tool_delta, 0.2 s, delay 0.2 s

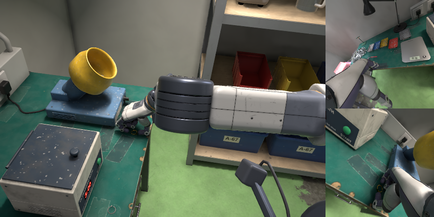R -57 676 639, 0 100 1, -99 0 14, 17, tips 17 24 106, 17 70 108, 7 43 74, -10 40 66, -21 39 59. L 64 412 67, 0 100 0, 92 0 38, 96, tips 15 12 123, 21 -106 124, 4 -106 125, -13 -107 122, -28 -104 102. Base. Camera 672, 4 66 75, 100 -6 0

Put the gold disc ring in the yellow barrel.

R500500502500500500493t501505500i501493500m500500500r500500500l500500499 L500500500 B500500500
